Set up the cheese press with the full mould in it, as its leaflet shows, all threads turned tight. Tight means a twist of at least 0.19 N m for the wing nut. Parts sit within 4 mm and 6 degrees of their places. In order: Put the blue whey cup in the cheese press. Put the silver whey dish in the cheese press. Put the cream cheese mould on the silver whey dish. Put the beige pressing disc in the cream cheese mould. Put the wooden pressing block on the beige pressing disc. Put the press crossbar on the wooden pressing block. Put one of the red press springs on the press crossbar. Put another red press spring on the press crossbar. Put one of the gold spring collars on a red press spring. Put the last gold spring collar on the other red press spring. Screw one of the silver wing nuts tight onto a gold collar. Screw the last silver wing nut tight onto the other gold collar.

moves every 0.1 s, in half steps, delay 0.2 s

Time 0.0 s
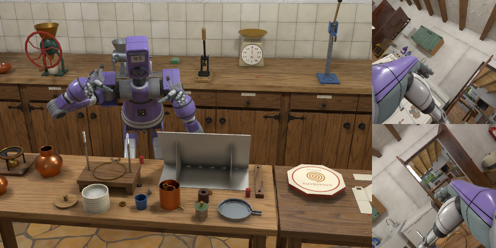C525 R394684743568516428432478430096t515488623i521606624m504606625r487607622e320729795 L476694733444509418423531556096t515512623i521394624m504394625r487393622e508769797

hold
R500496500 L500496500
R501490502e502492499 L501490502e483496496
R501480502e501482502 L501480502e472490497
R499470503e502474504 L501470502e470480500
R498460501e502466505 L498460501e472470501
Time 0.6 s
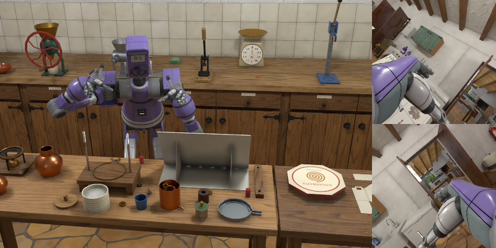C525 R394682743568516428432478430096t515488623i521606624m504606625r487607622e320728795 L476692733444509418423531556096t515512623i521394624m504394625r487393622e507768797

R500454500e502458505 L500454500e473462499
R500446500e503452501 L500446500e473454494
R501442502498500501500e506450499 L500442500e476450491
R501448502e503456501 L500448500498500501500e481454497
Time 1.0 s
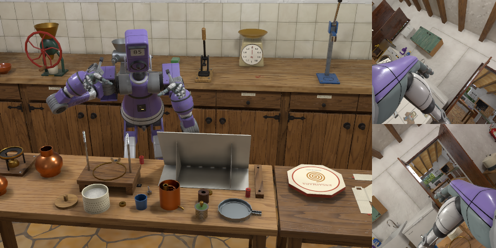C525 R394673744568516428432478430096t515488623i521606624m504606625r487607622e321721796 L476683733444509418423531556096t515512623i521394624m504394625r487393622e501762796

R500452500e503456503 L500450500e484456498
R500458500e502460504 L500456500e486460502
R500456500e500458504 L498456501e486458502
R500454500e500456504 L498454501e486456502
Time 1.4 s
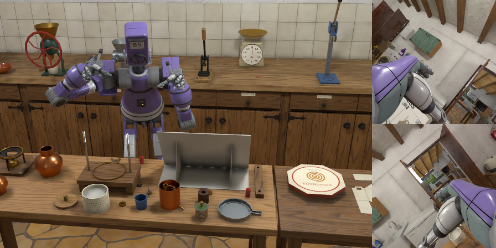C525 R394662744568515428432478431096t515488623i521606624m504606625r487607622e321711796 L476672734444508418423531556096t515512623i521394624m504394625r487393622e497752795

R500454500e501456506 L501456502e488458503
R500458500e499458507 L503458501e489460505
R501456502e501458506 L500456500e489458505
R499452503e501456506 L500452500e486454504
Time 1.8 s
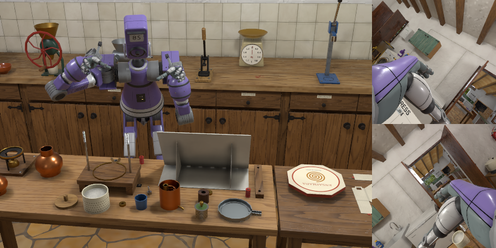C525 R394653744568515428432478430096t515488623i521606624m504606625r487607622e322702797 L476663734444508418423532556096t515512623i521394624m504394625r487393622e494743796

R498454501e500456509 L501454502499500498500e488456507
R500456500499500498500e498456512 L501454502e489456509
R501454502e498454512 L498454501e487454510
R501454502e499452513 L498452501e487454510
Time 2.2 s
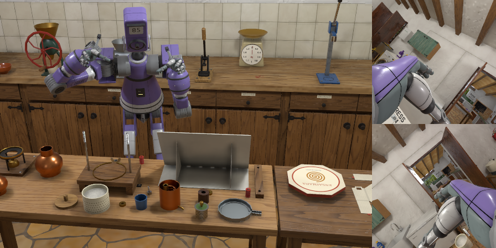C525 R394644744568515428432478431096t515488623i521606624m504606625r487607622e322693798 L476653734444508418423532556096t515512623i521394624m504394625r487393622e492734797

R499450503e499450513 L499452503e486452513
R498452501e500452515 L501452502e487454515
R501452502498500501500e499452518 L501454502498500501500e486454517
R501458502e499454518 L500456500e485456520
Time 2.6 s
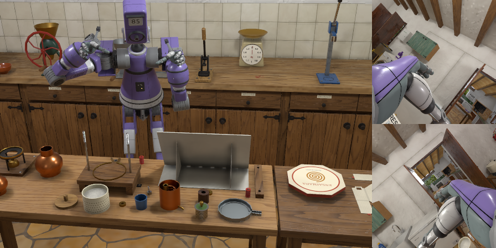C525 R394633745568514428431478431096t515488623i521606624m504606625r487607622e322683801 L476643734444508418423532556096t515512623i521394624m504394625r487393622e489724799

R500462500e500458520 L500462500e484458522
R499462498e502458521 L499462498e482454523
R501466497e501460523 L501468497502500499500e482456528
R500476496503500501500e499464529 L500478496e482462534
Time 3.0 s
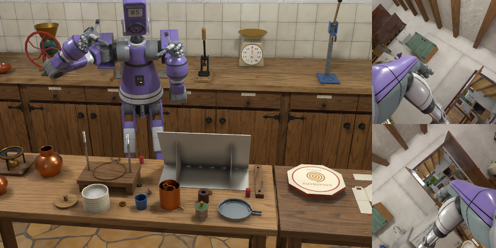C525 R394624745568514428432477431096t515488623i521606624m504606625r487607622e322674804 L476634734443507418423533556096t515512623i521394624m504394625r487393622e486715803

R499486494e501474523 L500488496503498501500e480474530
R501500493504500500500 L501502493e481488517
R501510493 L501510493504500500500e488500503
hold
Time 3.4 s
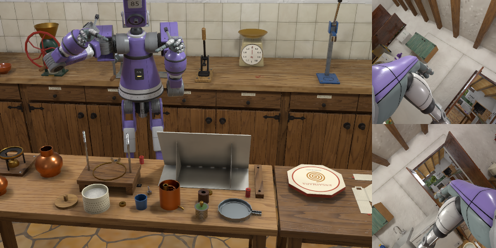C525 R394620744568515428432478430096t515488623i521606624m504606625r487607622e322666810 L476630734444508418423532555096t515512623i521394624m504394625r487393622e482707809

hold
hold
hold
B501499501
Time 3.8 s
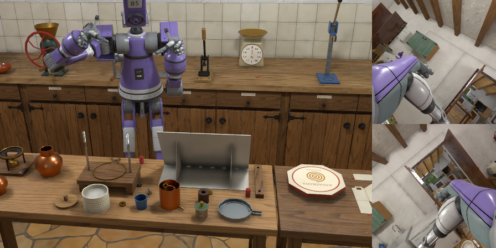C525 R394621743568516429432479430096t515488623i521606624m504606625r487607622e322667810 L476631733444509418423531556096t515512623i521394624m504394625r487393622e481707810

B503496505
B507492510
B510488515
B514484520
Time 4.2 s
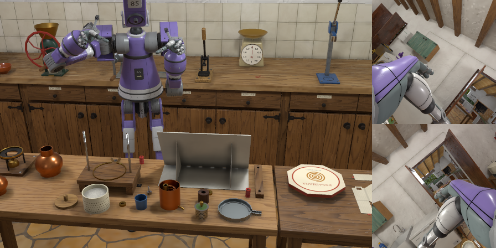C525 R395621742569516429432478430096t515488623i521606624m504606625r487607622e322666809 L477631733444509417423531555096t515512623i521394624m504394625r487393622e480707809

B517480525
B520477529
B523474533
B525471536
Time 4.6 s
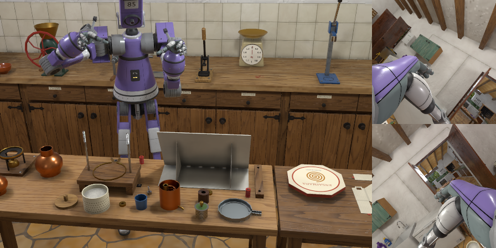C525 R396621734573516433437478426096t515488623i521606624m504606625r487607622e320666797 L479631729450509414420531551096t515512623i521394624m504394625r487393622e478707806

B528468540
B530466543
B532465545
B534463548
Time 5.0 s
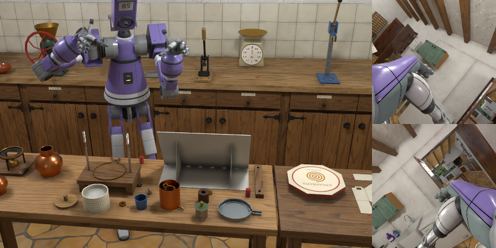C525 R400621719580516442445478419096t515488623i521606624m504606625r487607622e317666775 L483631724459509409415531542096t515512623i521394624m504394625r487393622e474707801

B534462548
B534462549
B535461550
B534462549
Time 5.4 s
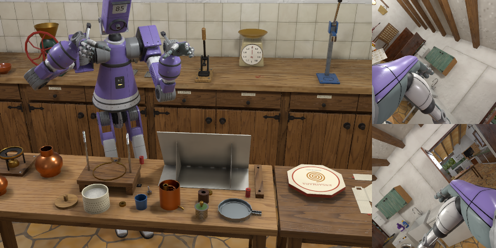C525 R407621701587516453457479412096t515488623i521606624m504606625r487607622e318666746 L488631717472509404410531530096t515512623i521394624m504394625r487393622e469707792

B534462548
B533463547
B532465545
B530467543
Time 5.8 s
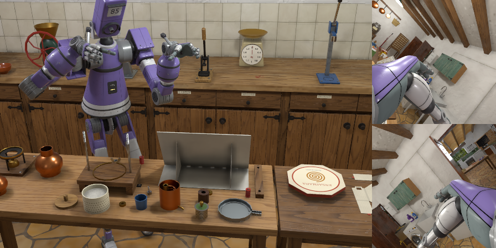C525 R417621684593516466470479407096t515488623i521606624m504606625r487607622e322666715 L495631711486509401406531516096t515512623i521394624m504394625r487393622e466707783

R502498504 B528468541
B526470538
B523473534
B520477529
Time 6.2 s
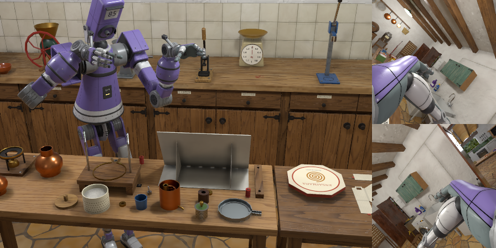C525 R429621669596516479482479404096t515488623i521606624m504606625r487607622e332666684 L503631707499509400405531504096t515512623i521394624m504394625r487393622e464707773

B517480524
B514484520
B511487516
B507492511
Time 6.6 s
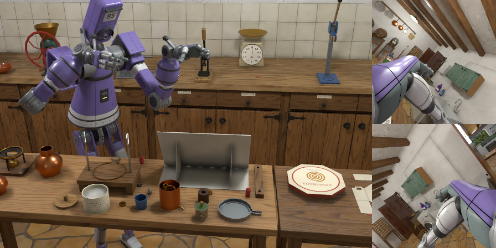C525 R436621662598516485489479403096t515488623i521606624m504606625r487607622e337666672 L507631705506509401405531497096t515512623i521394624m504394625r487393622e463707769

B504496506
hold
hold
hold
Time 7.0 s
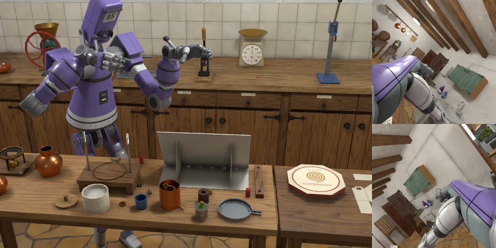C525 R439621660598516488492479403096t515488623i521606624m504606625r487607622e341666665 L508631704509509401405531494096t515512623i521394624m504394625r487393622e463707766

hold
hold
hold
hold
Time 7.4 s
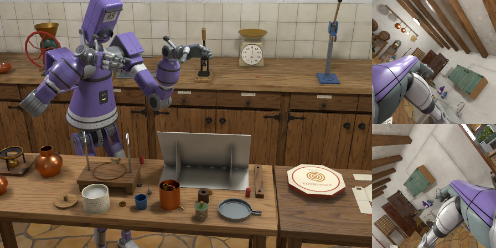C525 R438621660598516488492479403096t515488623i521606624m504606625r487607622e341666665 L508631705509509401405531495096t515512623i521394624m504394625r487393622e463707766

hold
R503504503503498501500
R509512505507494501500
R514520511513488501500
R518526516519484498500e494502501
R522530521525480498500e492500501
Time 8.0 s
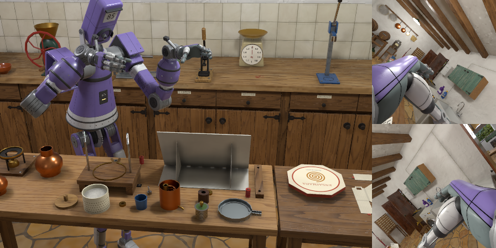C525 R439622661598517490494480402096t515488623i521606624m504606625r487607622e341667665 L508631705509509401405531494096t515512623i521394624m504394625r487393622e463707766

R525538526530478500500e492504501
R525540533537474499500e493506503
R526548539546472500500e493508503
R524548544552470499500e493508503
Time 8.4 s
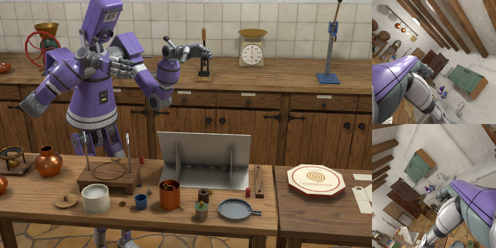C525 R444628666599516506507498400096t515488623i521606624m504606625r487607622e340667666 L508631705509509401405531494096t515512623i521394624m504394625r487393622e463707766

R522546549560470498500e490508502
R518542551567470499500e488510503
R515536555575470498500e488510503
R510528552583472496500e486510504
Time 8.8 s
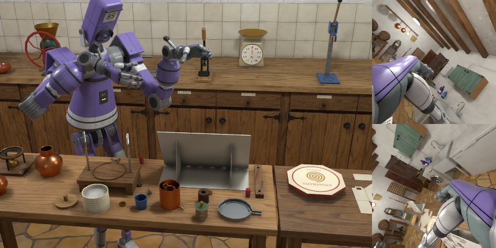C525 R449638676595508531527533410096t515488623i521606624m504606625r487607622e338669666 L509631705509509401405531494096t515512623i521394624m504394625r487393622e463707766

R506522550591474499500e486512504
R501512543600478500500e487512506
R500502535607480501500e485510506
R498498520612484501500e485512505
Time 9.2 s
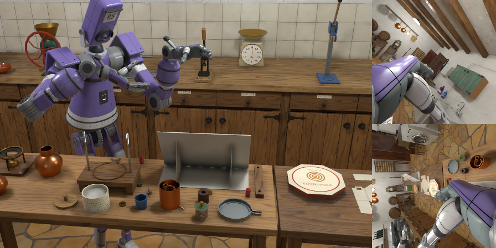C525 R451643687586481547543575450096t515488623i521606624m504606625r487607622e336672667 L509631705509509401405531495096t515512623i521394624m504394625r487393622e463707766

R497490503617490503500e485512505
R500492485622494506500e485514506
R502490469625498507500e485510506
R503500451627500510500e485510506
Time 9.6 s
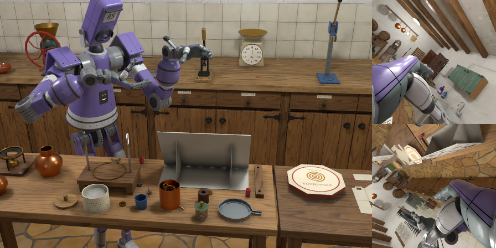C525 R451642691583451527544587523096t515488623i521606624m504606625r487607622e333674668 L509631704509510401405531495096t515512623i521394624m504394625r487393622e463707766

R504514435627504510500e485512506
R503522422627508510500e484510509
R504542413628512514500
R500560410628516514500
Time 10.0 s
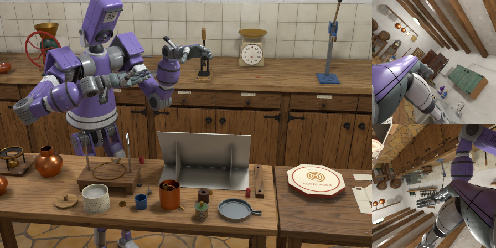C525 R451641679585452479541537583096t515488623i521606624m504606625r487607622e330676669 L509631705509509401405531495096t515512623i521394624m504394625r487393622e463707766

R497578414625518515500
R492590416622522514500
R487602425616524517500e485506506
R482614438612526517500e487506506
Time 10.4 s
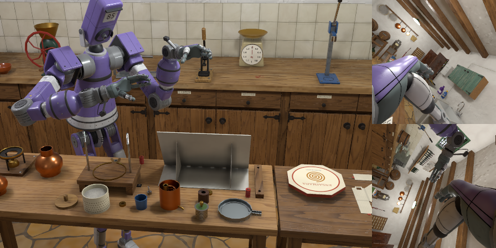C525 R451655660584499445550461577096t515488623i521606624m504606625r487607622e326678671 L509631705509509401405531495096t515512623i521394624m504394625r487393622e463707766

R477620451608528518500e487506506
R470616465599528518500e487504506
R464618478596528519500
R462614488589530520500
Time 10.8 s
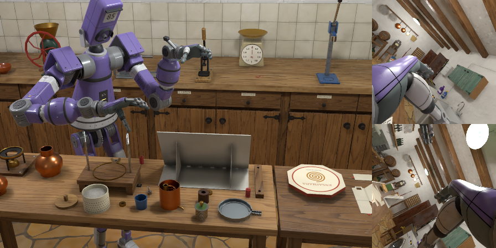C525 R447680646570553452566427517096t515488623i521606624m504606625r487607622e324679672 L509631705509509401405531494096t515512623i521394624m504394625r487393622e463707766

R461604500582530519500
R463592510573528518500
R461584515566526517500
R464572518557522516500
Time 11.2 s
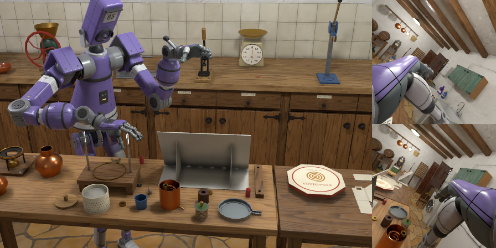C525 R439704645554583485572445459096t515488623i521606624m504606625r487607622e321680674 L508631705509509401405531494096t515512623i521394624m504394625r487393622e463707766

R468562521550520515500
R472550521543518514500
R476538519535514511500
R480530515528510510500
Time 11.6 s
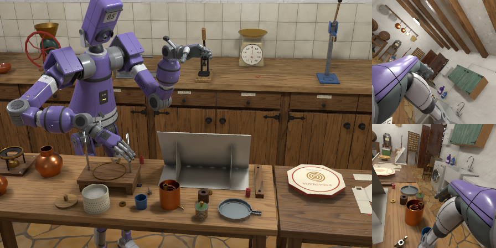C525 R430722650544588517566481427096t515488623i521606624m504606625r487607622e319680675 L508631705509509401405531494096t515512623i521394624m504394625r487393622e463707766

R486520513518508507500
R492512508511504504500
R497504503505502502500
hold
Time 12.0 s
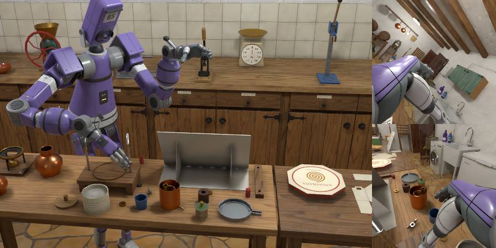C525 R427727654540587529561498421096t515488623i521606624m504606625r487607622e318680675 L508631705509509401405531494096t515512623i521394624m504394625r487393622e463707766

hold
R505512482
R511528465497500499500
R517546444
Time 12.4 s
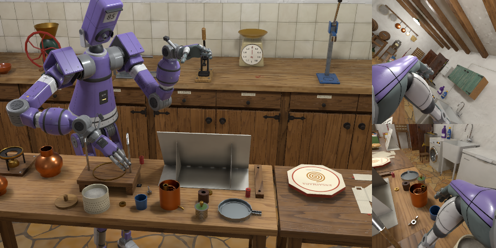C525 R426727654540586531561500420096t515488623i521606624m504606625r487607622e318680675 L508631705509509401405531494096t515512623i521394624m504394625r487393622e463707766

R522560429
R524570420
R526574419
R530574424498500501500
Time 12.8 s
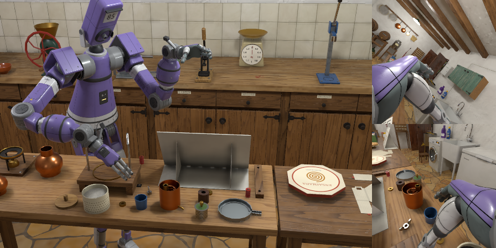C525 R430738642540586530561500421096t515488623i521606624m504606625r487607622e328687674 L508631705509509401405531494096t515512623i521394624m504394625r487393622e463707766

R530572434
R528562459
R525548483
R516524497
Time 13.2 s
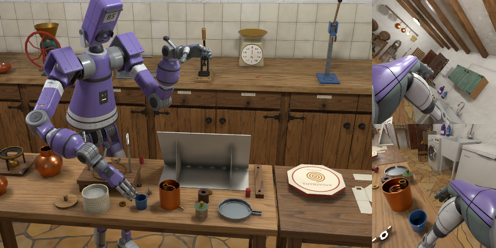C525 R435751629540587531561500421096t515488623i521606624m504606625r487607622e340693673 L508631705509509401405531494096t515512623i521394624m504394625r487393622e463707766

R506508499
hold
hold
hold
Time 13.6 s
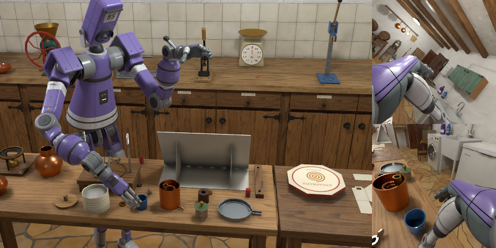C525 R438757626540587530561500421096t515488623i521606624m504606625r487607622e347697674 L508631705509509401405531494096t515512623i521394624m504394625r487393622e463707766

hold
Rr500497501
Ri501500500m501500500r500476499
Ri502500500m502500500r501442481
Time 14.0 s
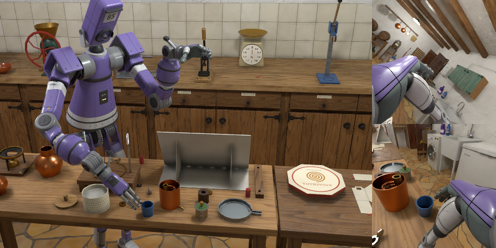C525 R438757626540587530561499421096t515488623i521606624m504606625r487607622e347697674 L509631705509509401405531494096t515512623i521394624m504394625r487393622e463707766

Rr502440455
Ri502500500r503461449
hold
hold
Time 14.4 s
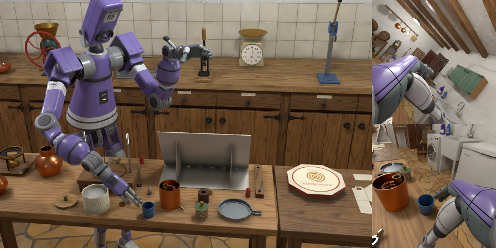C525 R438757626540587530561499421096t515488623i523605624m506606625r488551603e347697674 L509631705509509401405531494096t515512623i521394624m504394625r487393622e463707766

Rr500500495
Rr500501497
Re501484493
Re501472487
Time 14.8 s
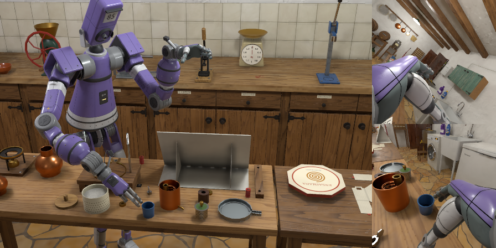C525 R438757626540587530561499421096t515488623i524605624m506606625r490539569e347697674 L508631705509509401405531494096t515512623i521394624m504394625r487393622e463707766

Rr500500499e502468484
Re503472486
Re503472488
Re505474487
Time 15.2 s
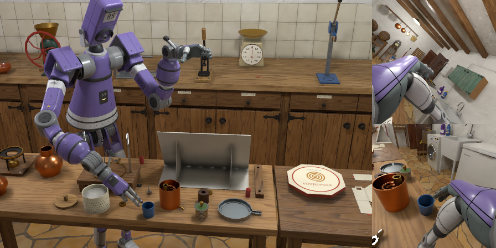C525 R438757626540587530561499421096t515488623i524605624m506606625r490540567e347693672 L509631705509509401405531494096t515512623i521394624m504394625r487393622e463707766

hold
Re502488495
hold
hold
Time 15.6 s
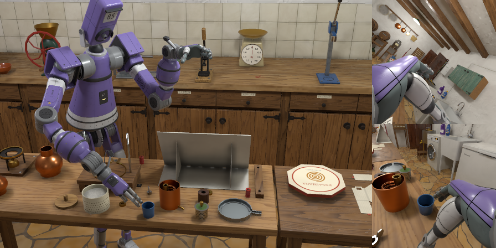C525 R438757626540587530561499421096t515488623i524605624m506606625r490540566e347688670 L509631704509509401405531494096t515512623i521394624m504394625r487393622e463707766

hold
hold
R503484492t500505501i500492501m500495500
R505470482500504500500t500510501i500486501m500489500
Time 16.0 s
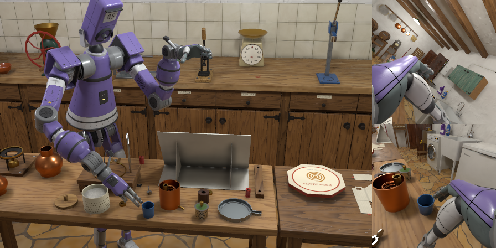C525 R438757626540587530561499421096t515488623i524605624m506606625r490540566e348687670 L508631705509509401405531494096t515512623i521394624m504394625r487393622e463707766

R505472472500518500500t500511501i500487501m500488500
R507488466500528500500t500506500i500496500m500489500
R512502462500534500500t500505500i500498500m500495500
R517510464500532500500t500505501i500498500
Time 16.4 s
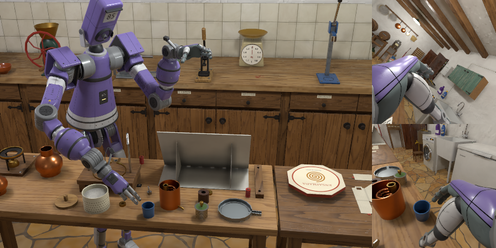C525 R439753622542587527554500416081t515498624i524592626m506595625r490540566e348684669 L508631705509509401405531494096t515512623i521394624m504394625r487393622e463707766

R525520476500522500500t500518501i499491500m500494500r500500498
R528526490t500504500i500499500m500498500r499500500
R521520498t500512499i500495500m500493499r500500499
Rt500493499i500504500m501502500r500500501
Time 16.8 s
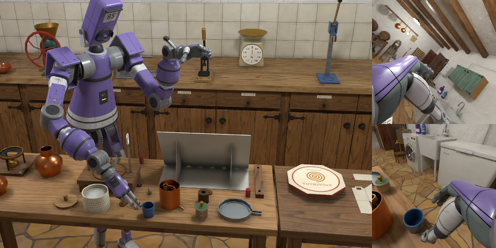C525 R443755616546587519538500408064t515509625i523587626m506589625r490540565e354684668 L508631705509509401405531494096t515512623i521394624m504394625r487393622e463707766

hold
hold
Rt500496500
R503504501
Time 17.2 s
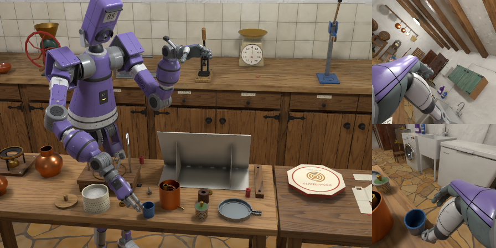C525 R445757616546587519538500408069t515506624i523589626m507589625r490540566e358685669 L508631705509509401405531494096t515512623i521394624m504394625r487393622e463707766

R511512506
R521524513
R533536516
R539542516
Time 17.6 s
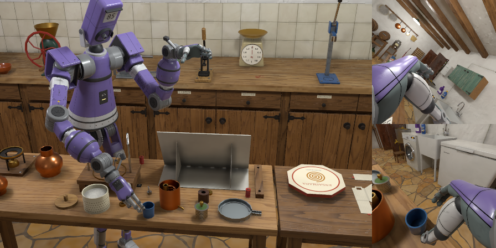C525 R447759617546587519538500408072t515503624i523590626m507590625r490540566e359686670 L508631705509509401405531494096t515512623i521394624m504394625r487393622e463707766

R537538514
R526528510t500503500i500499500m500497500
R513514505t500505500i500497500m500495500
R505510502
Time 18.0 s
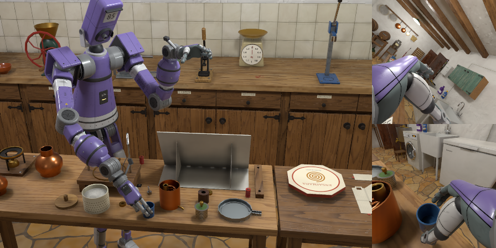C525 R454766620546587519538500408072t515503624i523590626m507590625r490540566e368691674 L509631705509509401405531494096t515512623i521394624m504394625r487393622e463707766

Rt500505500i500497500m500495500
Rt500504500i500496500m500495500
Rt500504500m500495500
Rt500504500i500496500m500495500
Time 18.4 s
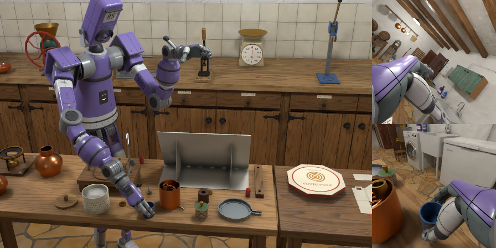C525 R455768620546587519538500408062t515509624i523587626m507584625r490540566e371693675 L508631705509509401405531494096t515512623i521394624m504394625r487393622e463707766

Rt500504500i500496500m500495500
Rt500504500i500496500m500495500
Rt500504500i500496500m500495500
Rt500499500i500495500m500499500
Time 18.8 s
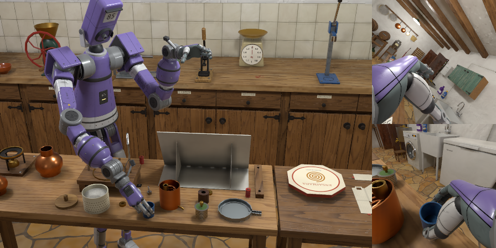C525 R455768620546587519538500408052t515513624i523582626m507578625r490540566e371693675 L508631705509509401405531494096t515512623i521394624m504394625r487393622e463707766

Ri500495500
Ri500494500
Ri500494500
R500496500t500504500i500498500m500498500
